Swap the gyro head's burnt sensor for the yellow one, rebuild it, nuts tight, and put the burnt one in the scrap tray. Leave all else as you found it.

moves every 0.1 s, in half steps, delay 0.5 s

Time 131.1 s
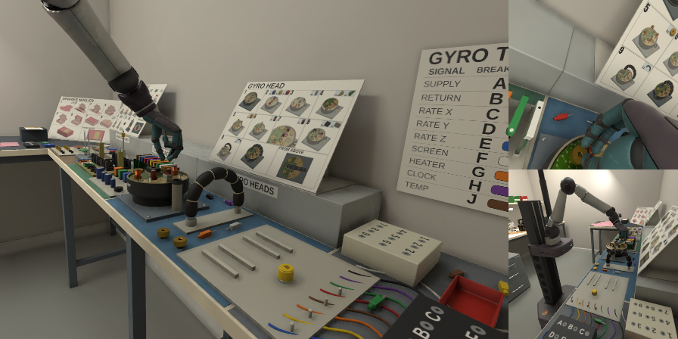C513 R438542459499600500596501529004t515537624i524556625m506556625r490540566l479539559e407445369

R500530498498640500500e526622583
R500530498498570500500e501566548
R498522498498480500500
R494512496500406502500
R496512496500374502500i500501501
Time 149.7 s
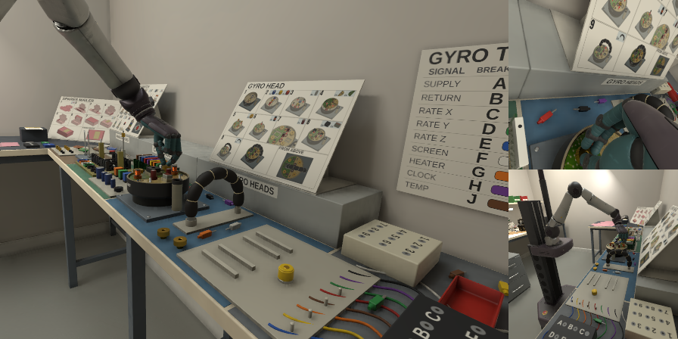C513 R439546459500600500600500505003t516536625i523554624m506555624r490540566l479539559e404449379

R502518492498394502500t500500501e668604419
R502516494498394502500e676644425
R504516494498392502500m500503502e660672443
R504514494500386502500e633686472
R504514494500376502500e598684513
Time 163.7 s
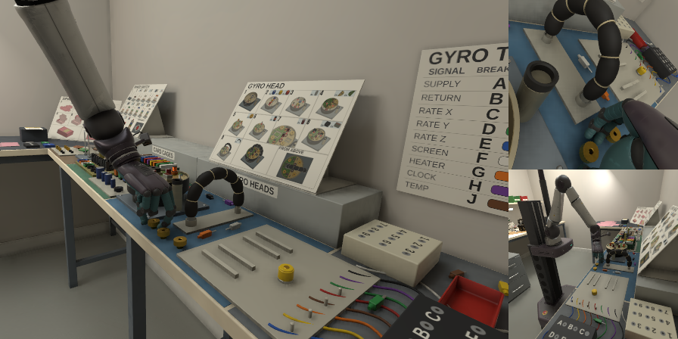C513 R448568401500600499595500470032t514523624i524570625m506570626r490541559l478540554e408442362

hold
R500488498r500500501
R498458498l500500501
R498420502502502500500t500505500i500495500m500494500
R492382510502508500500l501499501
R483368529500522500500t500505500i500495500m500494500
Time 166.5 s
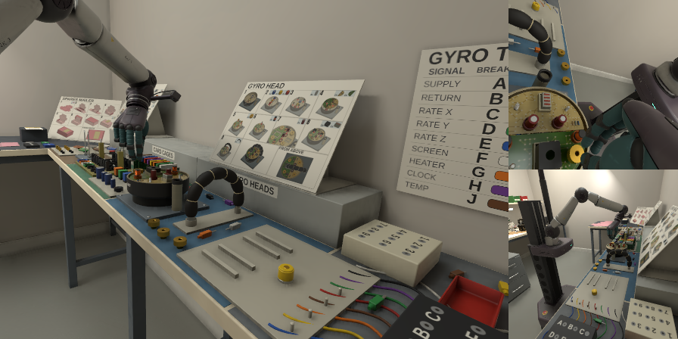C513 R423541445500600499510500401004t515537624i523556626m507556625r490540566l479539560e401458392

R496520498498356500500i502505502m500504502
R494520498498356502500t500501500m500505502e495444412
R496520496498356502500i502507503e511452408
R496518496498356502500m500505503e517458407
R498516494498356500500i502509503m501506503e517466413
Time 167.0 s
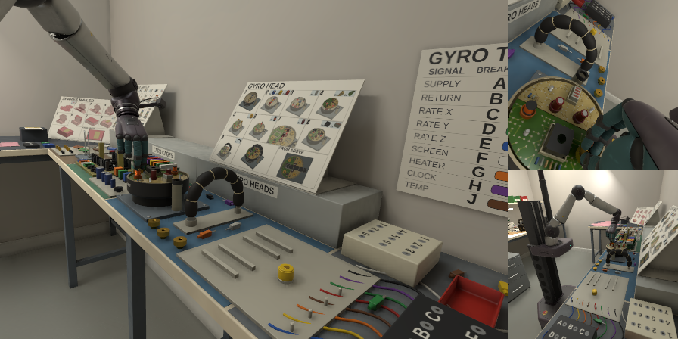C513 R423547445501600500563500422001t515537624i523553624m506554624r490540566l479539560e393452389

R498516492498372500500t500502500i503510503e518476429
R498514492500392500500m501506503e524488447
R500514492498408500500i503511503m500506503e541498459
R502516494498416500500m500506503e567508462
R502516494498422502500i503511503e593520459
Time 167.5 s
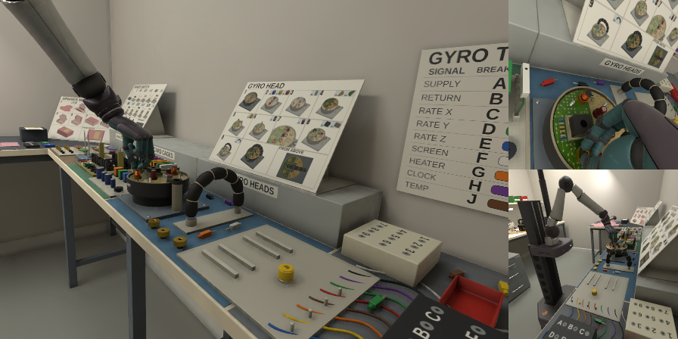C513 R423547445500600501598500518002t515536625i523552624m506554624r490540566l479539560e391439369

R504516496498426502500e617532455
R504516496498428502500i503511504e635550448
R502518496498426502500t499499499m500506503e658576441
R502518496498416502500i503512504e682614435
R504516496498406502500t500499500i503513504
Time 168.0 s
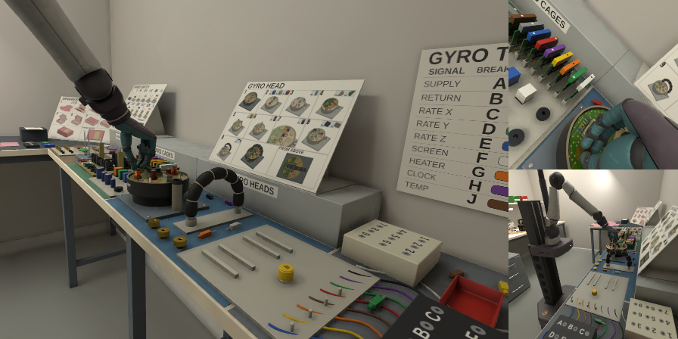C513 R423547444501600500554500584002t515538625i523554624m506556625r490540566l479539560e397436355

R504516496498396502500m501506503
R506516496498382502500i503514503
R504516498498370502500i503514503
R502518500498362502500m500504503
R500518500498358500500m500504502e535626611
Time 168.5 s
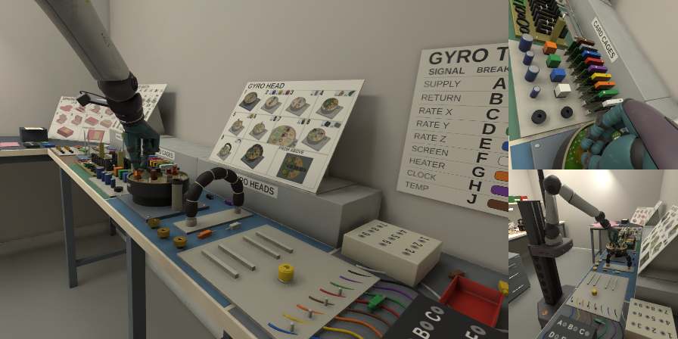C513 R423546444501600500500500600002t515538624i523553625m506556625r490540566l479539560e426447342

R500518500498356500500m500503502e506594632
R500518500498356500500e484572639
R500516500498356500500e464548641
R500506498498374498500e452506621
R500478498498418498500i503510502
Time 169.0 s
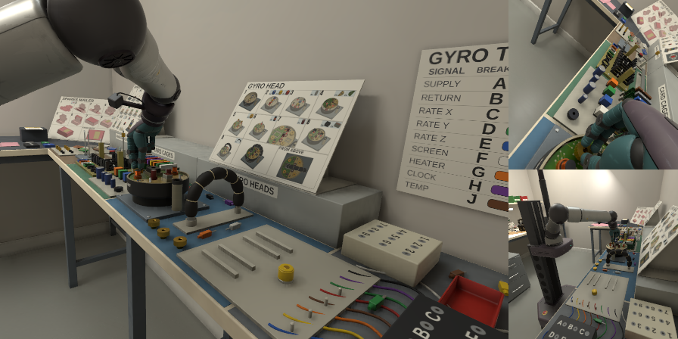C513 R424546444500600501423500564005t515537624i524557626m507558626r490540566l479539560e455484342

R500458496m500503501e467452535
R500458494i500501500m500500499
R500474496i498492498m500497498
Ri498491498
Ri498493498m500498499
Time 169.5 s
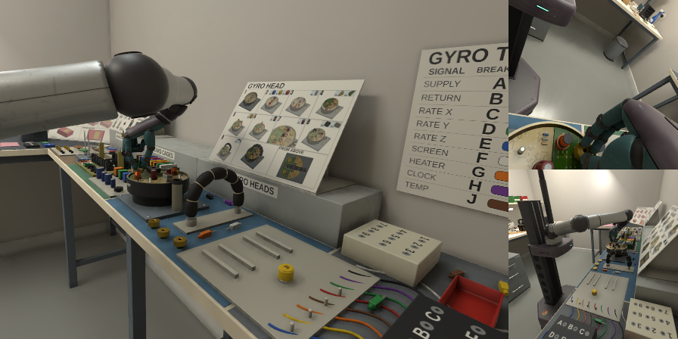C513 R424546445499600501406499465005t515537624i524557626m506557626r490540566l479539560e452497370

Ri499497499
R500500496500518500500
R500506494500562498500
R502510492500604498500
R502508492500632500500e534462375
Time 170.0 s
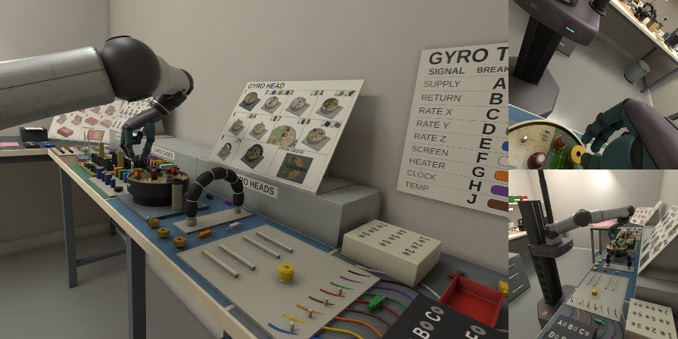C513 R424541445500600500413500450006t515537624i525559626m506558626r490540566l479539560e448491374

R500502494502640500500e520446365
R498498494502642502500
R496498496502642500500
R496498496502644502500
R496500496504640500500
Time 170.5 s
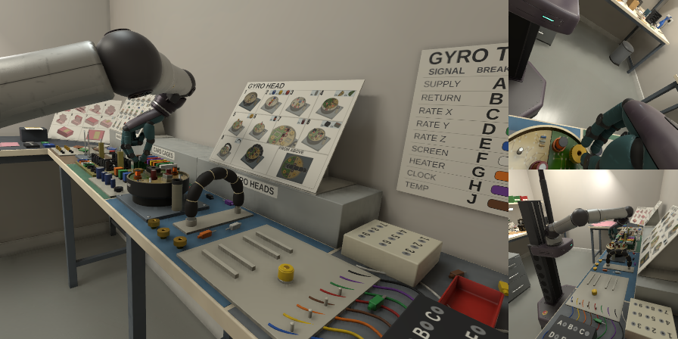C513 R424542445501600500403501477004t515537624i524556625m506557625r490540566l479539560e450488367

R496500496504632500500
R496502496502622498500
R498498498502604498500
R498494500504584498500
R500492500504568498500
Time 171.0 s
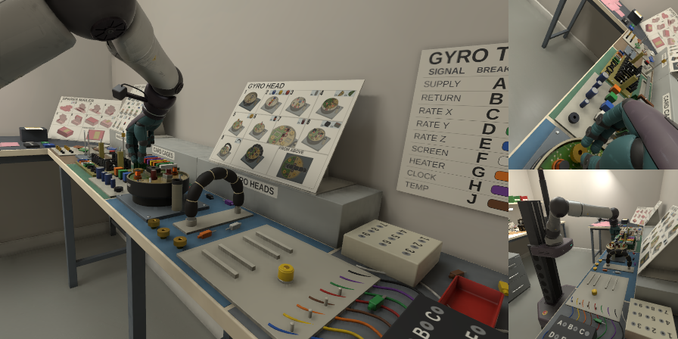C513 R424542444501600498432502574004t515537624i524556625m506557625r490540566l479539560e448470341

R500494498504560498500e383462543
R498496498502560498500
R498494498502560498500
R498494500502562500500
R500494498500562500500
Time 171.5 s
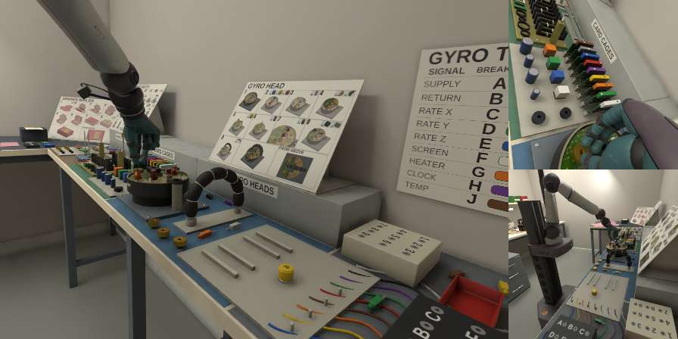C513 R423543444500600498512502599004t515537624i524556625m506557625r490540566l479539560e413440345

R502496500500564498500
R500498500500580498500
R500498500502606498500
R498498500502628498500
R500498502500638498500e491538594
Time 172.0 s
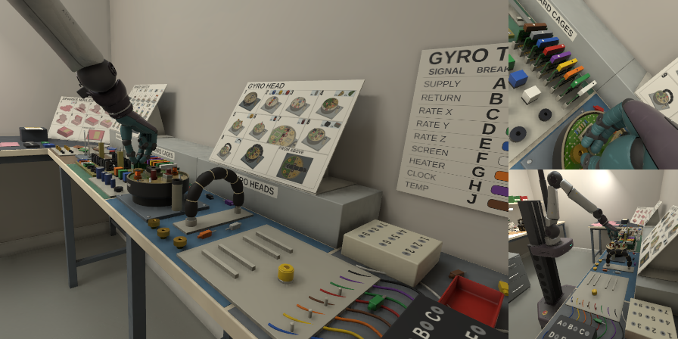C513 R423542444500600500555501584004t515537624i524556625m506557625r490540566l479539560e391434354

R498500502500642500500
R498502500498642500500
R498504498498642502500
R498510498498642502500
R500520498500642502500
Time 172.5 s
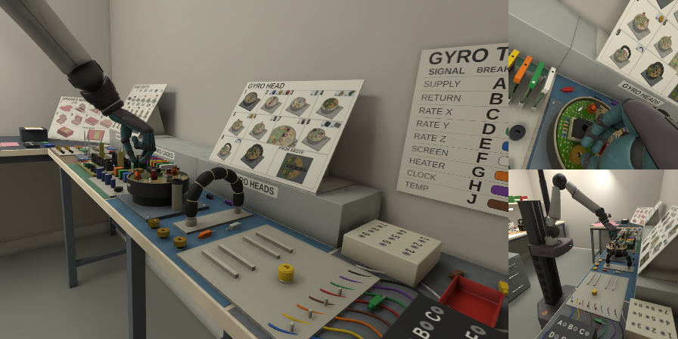C513 R423542444500600500595500531004t515537624i524556625m506557625r490540566l479539560e383436364

R500532498500642502500e546580583
R500532498500584502500
R500528498498492504500
R496516496498410504500
R496512496500370502500
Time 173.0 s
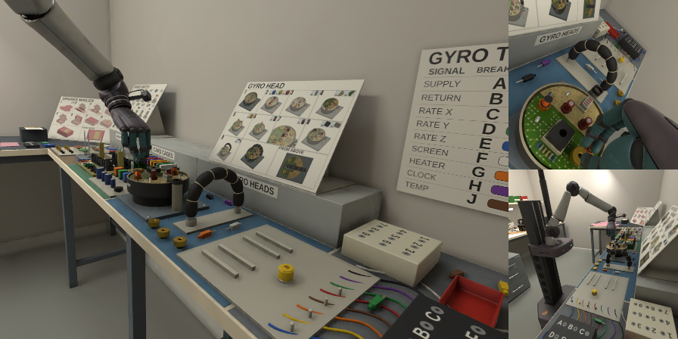C513 R423542445501600501573500432004t515537624i524556625m506557625r490540566l479539560e383448386

R496512496500358502500
R496512496498356502500
R496510496498356502500e499440408
R496510494498356502500i501503502m500502502e511446404
R496510494498356502500m500503502e523454403
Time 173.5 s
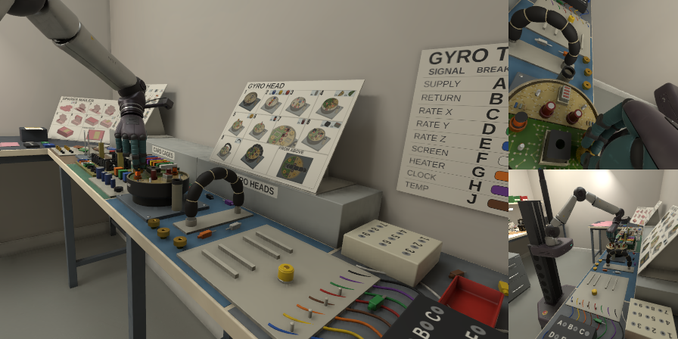C513 R423547445501600500544499410003t515537624i523555625m506555625r490540566l479539560e386455393

R496512492498356502500t500502500i502504502e527464411
R496512492498370500500i502505502e528476429
R498512492498394500500t500502499e531486449
R498514492498416500500t500502499i501506501m500503501e539496463
R498514492498426502500t500501499e555502468
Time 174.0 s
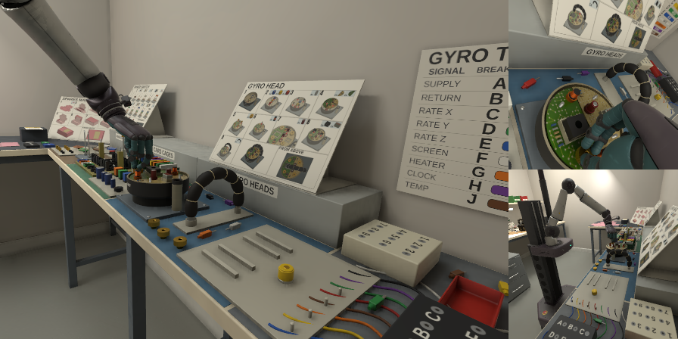C513 R423547445501600501600499494003t515536625i523554624m506555624r490540566l479539560e383441374

R500516492498430502500e573508468
R500516494498432502500e593516465
R500516494498434502500t500499501i501504502e611526459
R502516494498436502500t500502500i500501501m500499500e625538454
R502516492498434502500t501507498i500498500m500497499r500500498l500500498e637552450
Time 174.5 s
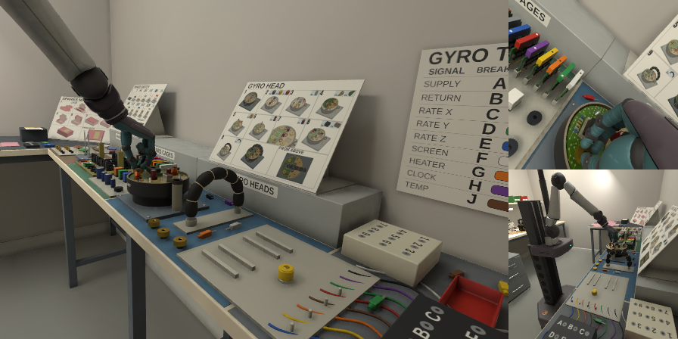C513 R423546445501600500567499574003t515538624i524555625m506556625r490540566l479539560e389435359

R500516492496418502500t500499500i500501501m501500500r500500499l500499500e670588441
R502516492498398502500r500500501e694630438
R504514492498380502500i501502501m500501501r500500501
R506514492498368502500t501501500
R508514494498362502500t500501500i501503501
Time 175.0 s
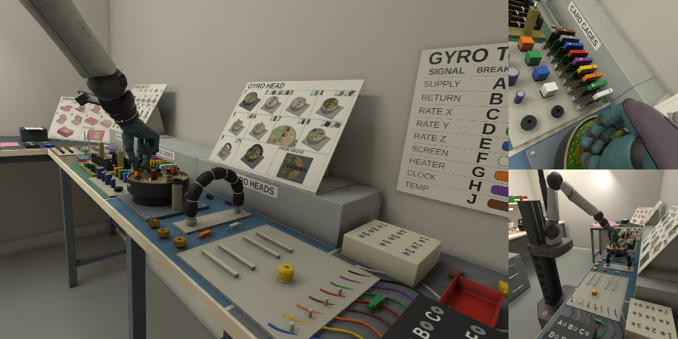C513 R423546445501600500523500597003t515538624i523556625m506557625r490540566l479539560e407438350

R506514496498358502500i501503501
R506514496498356502500i501503501m500501500
R506514498500356500500
R506514498500356500500i501503501e488574634
R506512500498356500500e468558635
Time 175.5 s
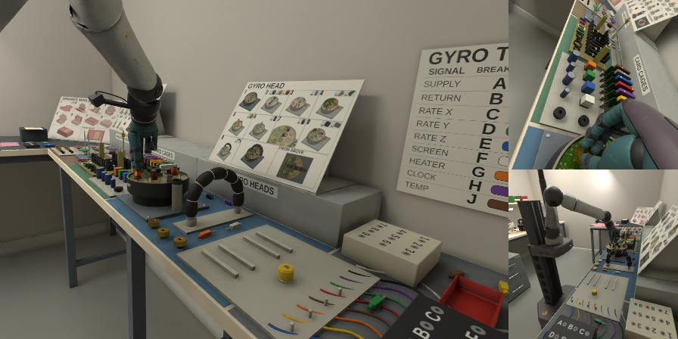C513 R423546445501600500451501587004t515537624i523555625m506556625r490540566l478538560e443464340

R504494500498386500500
R504466500498432500500
R502454498
R500460496i500499500
hold
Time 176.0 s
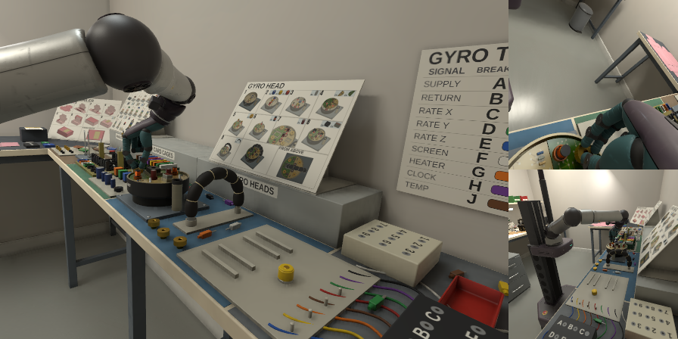C513 R423546445500600501400500499004t515537624i524556625m506556625r490540566l478538560e453488361

Ri499498499
R500498498
hold
R500502496502530500500
R500510496502576500500
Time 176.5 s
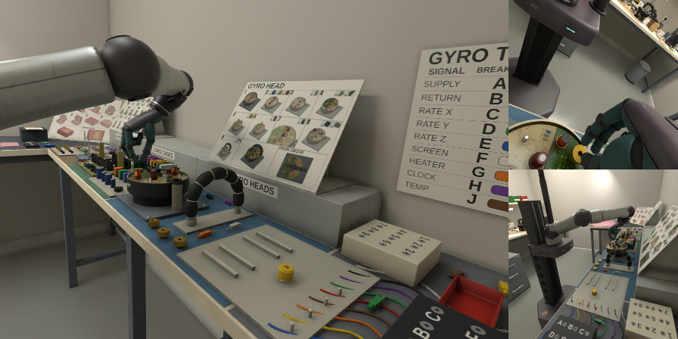C513 R424541445500600500413500450005t515537624i525558626m506556625r490540566l478538560e447490374

R502510494502616500500e539476391
R502506494502636500500e532460369
R500500494502642500500
R498498494502644502500
R496498494502644502500
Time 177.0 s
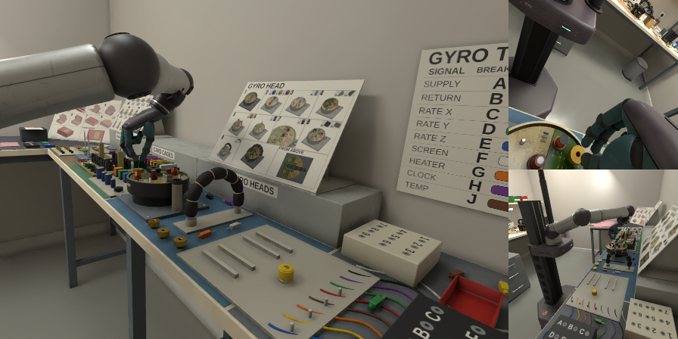C513 R424541445500600500409500458004t515537624i524556625m506556625r490540566l478538560e448490374

R496498496502644502500
R496500496502638500500
R496502496502630500500
R498500498504618498500
R498498498504596498500
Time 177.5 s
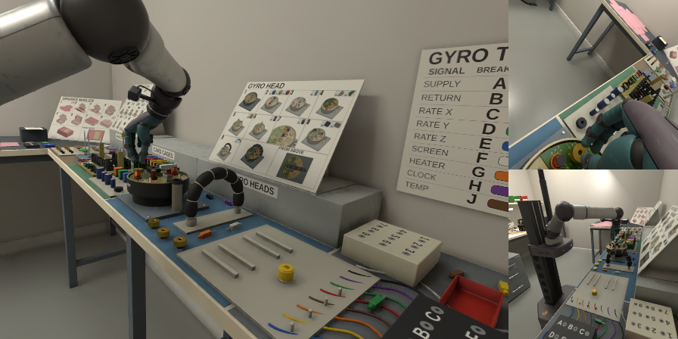C513 R424542444501600499416501554004t515537624i524556625m506557625r490540566l478538560e452479348

R500494500504576498500e353426546
R500494498502564498500
R500494498502560498500
R498494498502558498500
R498494498502560498500
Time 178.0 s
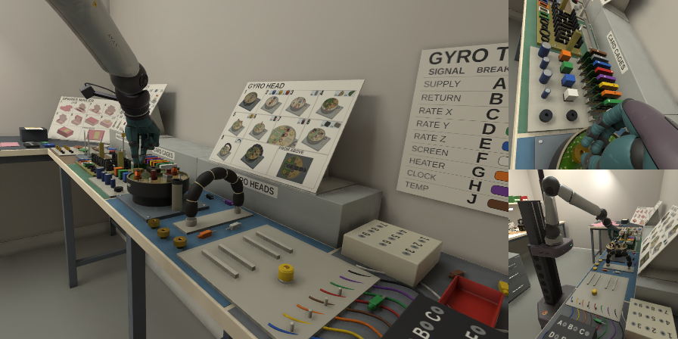C513 R423543444500600498498502600004t515537624i524556625m506557625r490540566l478538560e425447341

R500494498502560500500
R500494498502562500500
R500496500500562498500
R500498500500582498500e473508541
R500498502500608498500
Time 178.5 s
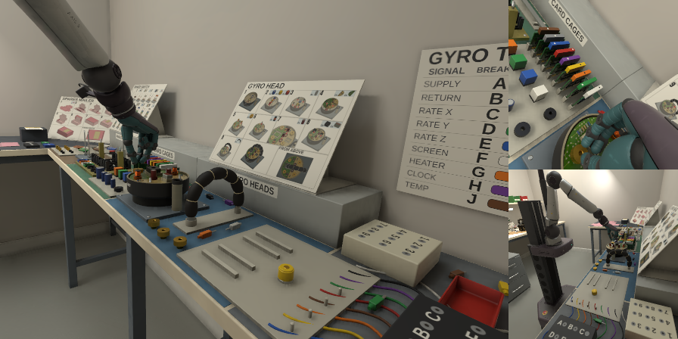C513 R423542444500600500545501590004t515537624i524556625m506557625r490540566l478538560e397435351

R500498502500630500500
R498498502500638500500
R498500500500642500500
R498500498498642500500
R498506498498642500500
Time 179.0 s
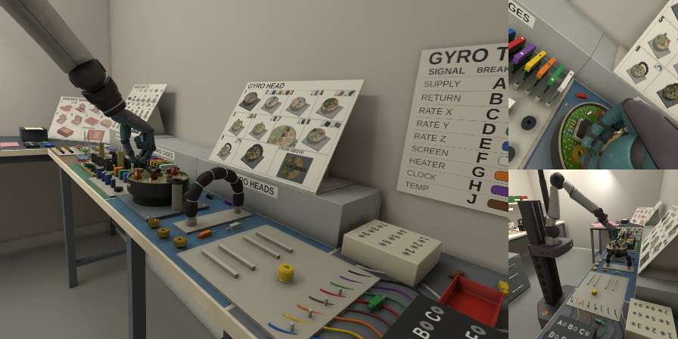C513 R423542444499600500583501556004t515537624i524556625m506557625r490540566l478538560e384434358

R498512498498642502500
R500522498498642502500e535580593
R500530498500640502500e548580581
R500532498500574502500e531548547
R500526498500482504500e500502504
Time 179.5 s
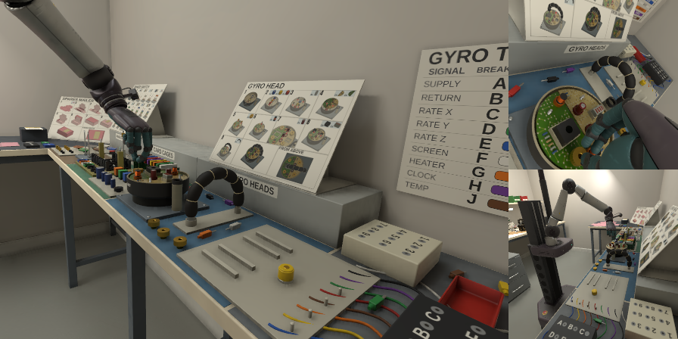C513 R423541445500600501590500456004t515537624i524556625m506557625r490540566l478538560e382442377

R496514496500404504500e477462465
R496512496500368502500e470444439
R496512498498358502500i501501501e478438425
R496512496498356502500
R496510496498356502500m500502502
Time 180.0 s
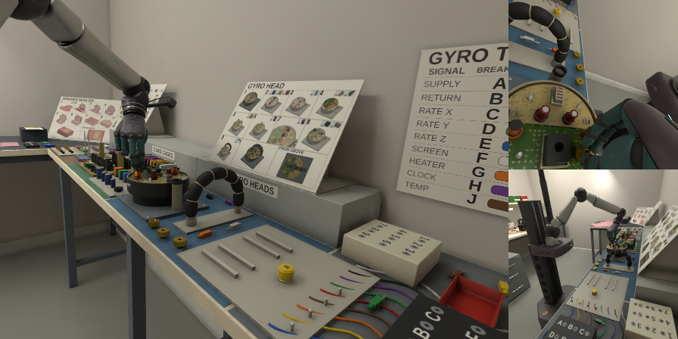C513 R423546445502600500525500403003t515537624i523556625m506556625r490540566l478538560e388457395

R496512494498356502500i501503502
R496512494498356500500i501504502m500503502e519456405
R496512492498356500500i501505502
R496512492498374500500i501506502m501504502
R498512492498398500500i501507502m501504502
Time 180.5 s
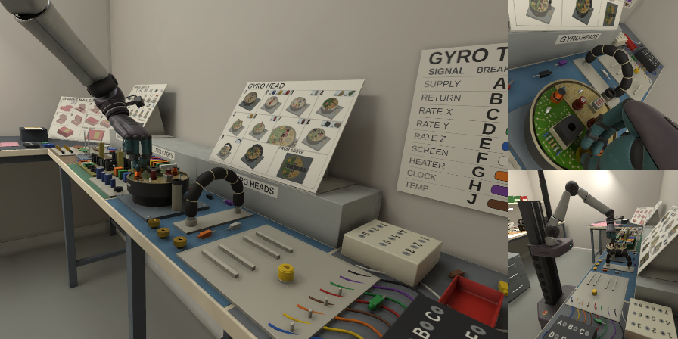C513 R423546445501600501594500465002t515537625i523554624m506555624r490540566l478538560e383446383

R500514492498418502500m501504502
R500514492498426502500i501506502
R502516494498430502500i502506502m500504502
R502516494498432502500e599516463
R502516494498434502500e615526459
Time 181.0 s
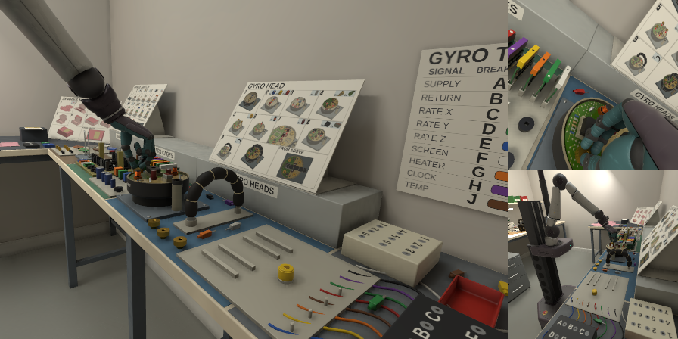C513 R423546445501600500579499561003t515537625i523554625m506555625r490540566l478538560e385436362

R502516494498436502500e625538454
R502518494498432502500i502507502m500504501e641556450
R502518494498416502500e674592441
R502516494498398502500e694634440
R504516494498380502500i502509502e695672456
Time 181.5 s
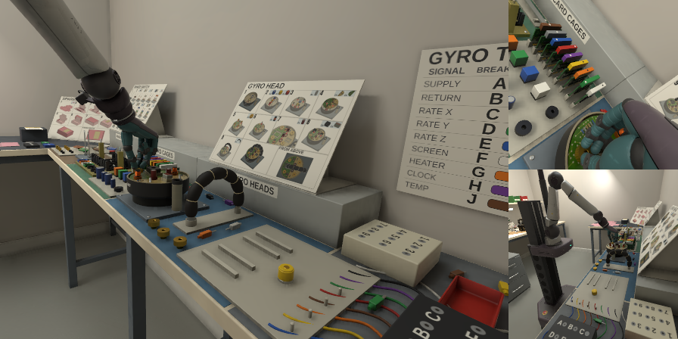C513 R423546444501600500536500593003t515537625i523555625m506556625r490540566l478538560e398436354

R506514494498368502500e664686493
R506514496500360502500
R506514498500356502500
R504514498500356502500
R504514500498356500500
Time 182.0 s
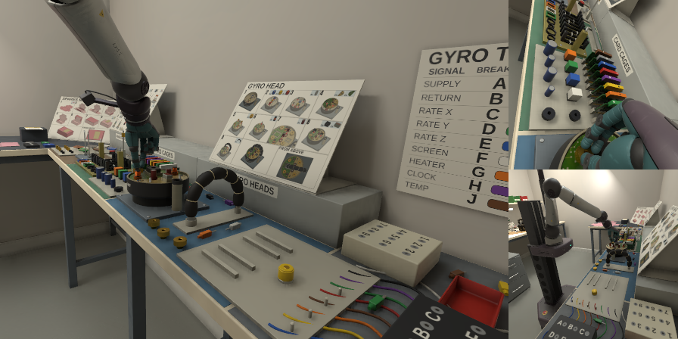C513 R423546444501600500476500597003t515537625i523554625m506557625r490540566l478538560e429450342

R502514500498356500500m500502502
R502512500498358500500i502506503m500501502e466552637
R502492500498390500500e465528601
R502466498500438500500e474502557
R500458496500476500500e485488520
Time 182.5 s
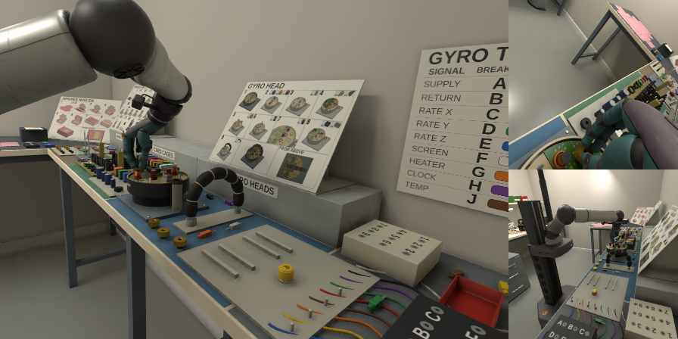C513 R423546444500600501404500529005t515537625i524557625m506558625r490540566l478538560e453483350

R500464496i499497499m500499499
Ri498494498m500498498
hold
R500498498
R500498496500502500500i500499499
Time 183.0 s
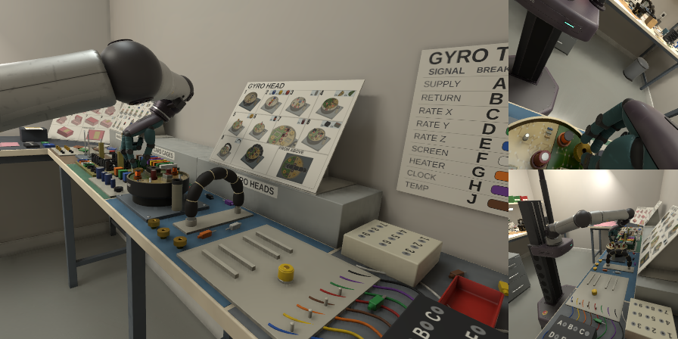C513 R424543445500600500413500451008t515537624i526562628m506558627r490540566l478538560e448492374

R500502496500534500500
R500508496502580500500
R502510494502618500500e539472387
R502504492502636500500e532458367
R500500494502642500500
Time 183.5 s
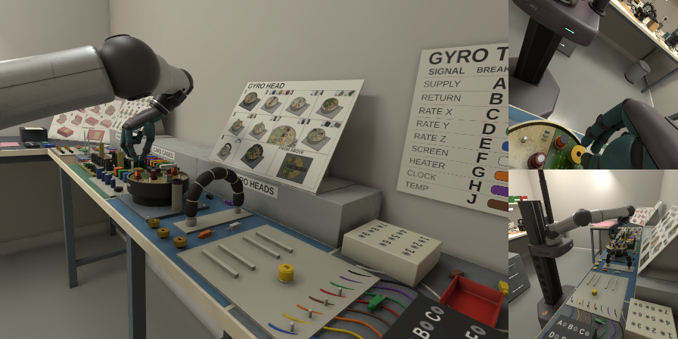C513 R424540445500600500413500450004t515537625i524557626m506556625r490540566l478538560e447490374

R498498494502644502500
R498498496502644502500
R496498496502644502500
R496500496502638500500
R496502496502630500500
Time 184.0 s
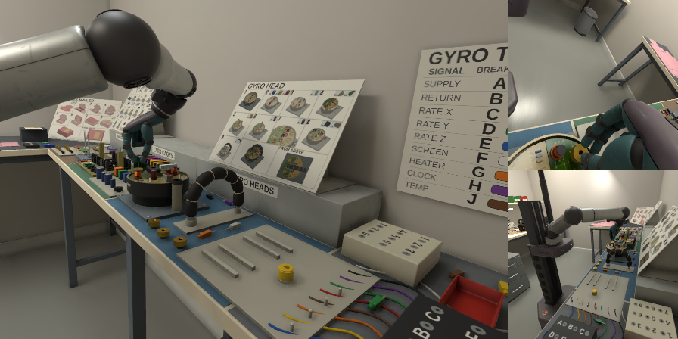C513 R424542444501600500401501516004t515537625i524556625m506556625r490540566l478538560e452486359

R498500496504616498500
R498498498504594498500
R500494500504574498500
R500494500502562498500e377454544
R500494498502558498500
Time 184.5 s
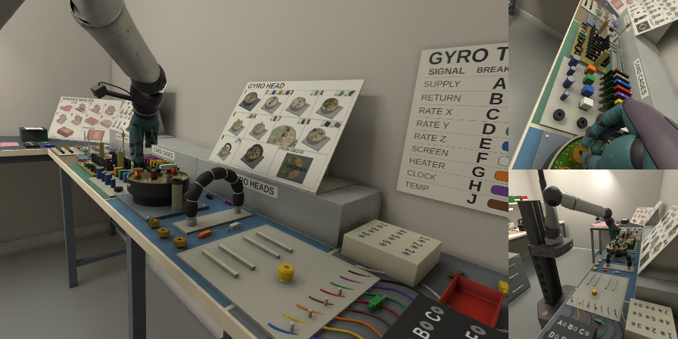C513 R423542444500600498466502594004t515537625i524556625m506557625r490540566l478538560e440460338

R498494498502558498500
R498494498502560500500
R498494498502562500500
R500496498500562498500
R500496500500564498500
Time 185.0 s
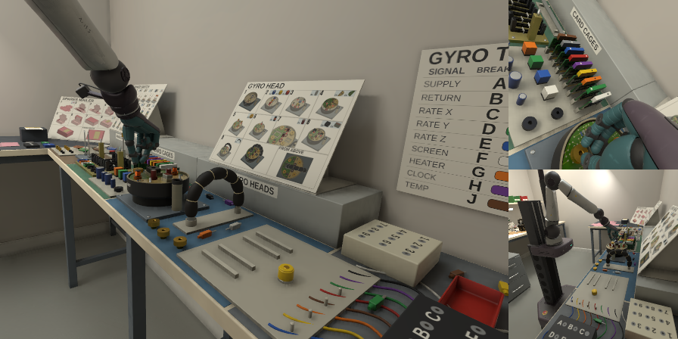C513 R423542444500600499529501596004t515537625i524556625m506556625r490540566l478538560e406437347

R500498500500584498500
R500498500500610500500
R500498500500630500500
R500498502500640498500
R498500500500642498500
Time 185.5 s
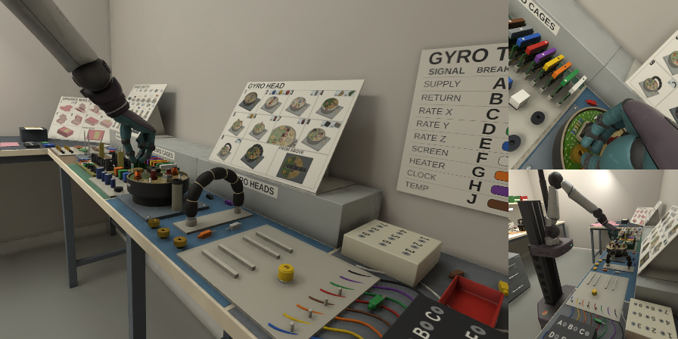C513 R423542444500600500568500574004t515537625i524556625m506556625r490540566l478538560e388434355

R498502500500642500500e505558608
R498506498500642502500
R500512498498642502500
R500522498498642504500
R500532500498636504500
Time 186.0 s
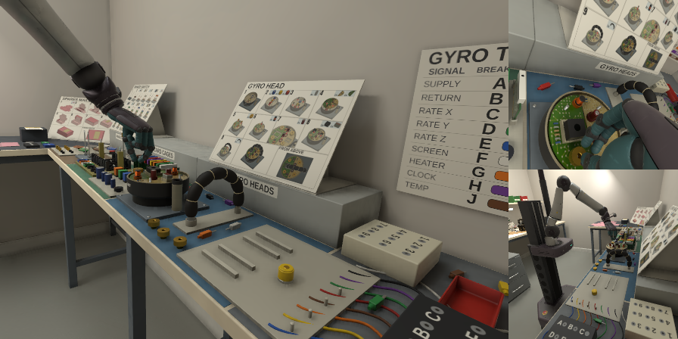C513 R423541445500600501600500496004t515537625i524556625m506556625r490540566l478538560e382438369

R500532498500566502500
R498526498500474502500e502500498
R496514496500398502500
R496512496498366504500m500501501
R496512498498358502500
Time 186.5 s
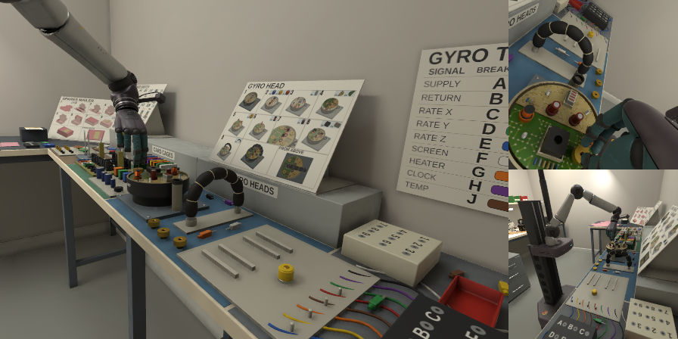C513 R423544445501600501544500410004t515537625i524556625m506556625r490540566l478538560e384452390

R496512496498356502500
R494512496498356502500i501503502m500503502
R496512494498356502500e513446404
R496512494498356502500i501504502m501504502e523456405
R496512492498356502500i501505502e529466413
